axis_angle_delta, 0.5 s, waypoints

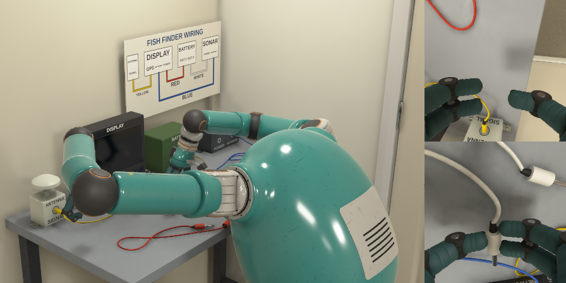R 454 -18 38, 19 20 -96, -14 97 18, 10, tips 0 -15 129, 12 11 130, -12 11 131. L 448 331 99, 19 -18 -96, 2 98 -18, 25, tips 0 21 130, 12 -21 131, -12 -20 130. Base. Camera -749 1293 869, 59 -73 -35, -78 -63 1

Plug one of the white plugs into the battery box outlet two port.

right position: 2.7 -9.3 0.8; rotation: -0.54 -0.32 -0.78 3.2; gripper: 0.0; thumb: 0.0 1.3 -0.9; index: 0.0 -1.2 -0.6; middle: 0.0 -1.2 -0.7
left position: 0.0 0.0 0.0; gripper: 2.5; thumb: 0.0 0.0 0.0; index: 0.0 0.0 -0.1; middle: 0.0 -0.1 0.0
base: 0.0 0.0 0.0
